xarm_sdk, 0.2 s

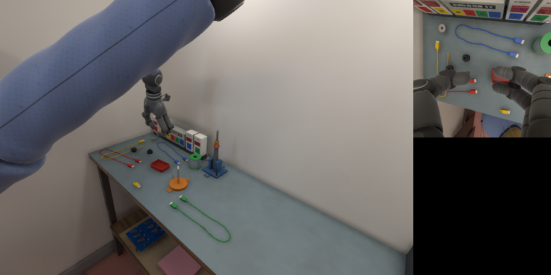R 599 -658 944, 26 -5 -96, -83 -52 -20, 37, tips 0 -31 159, 15 29 160, -15 29 160. Base. Camera -292 -547 1354, 83 -33 -45, -35 -94 4
arm.set_servo_cartesian([599.5, -657.9, 943.8, -168.5, -10.3, -60.2])
arm.set_gripper_position(209)
arm.move_thumb(0.0, -30.8, 158.7)
arm.move_index(15.2, 29.0, 160.1)
arm.move_middle(-15.2, 29.0, 160.1)
base.move(0.0, 0.0, 0.0)

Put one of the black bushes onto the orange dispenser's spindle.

arm.set_servo_cartesian([609.3, -653.9, 933.4, -169.6, -9.1, -60.3])
arm.set_gripper_position(213)
arm.move_thumb(0.0, -30.8, 158.8)
arm.move_index(15.2, 29.3, 160.2)
arm.move_middle(-15.2, 29.3, 160.2)
base.move(0.2, 0.0, 0.0)
